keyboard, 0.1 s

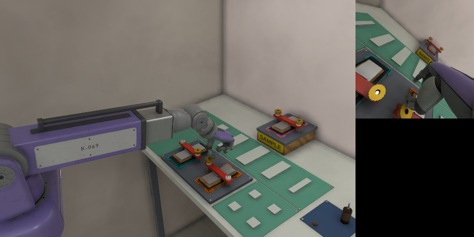R 105 701 942, -1 100 -1, 84 1 54, 19, tips 17 23 120, 15 78 123, 6 36 87, -8 31 79, -18 32 70. Base. Camera 766, -3 50 87, 100 7 0

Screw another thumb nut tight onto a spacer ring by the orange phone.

> z6 thumb -1 -1 0
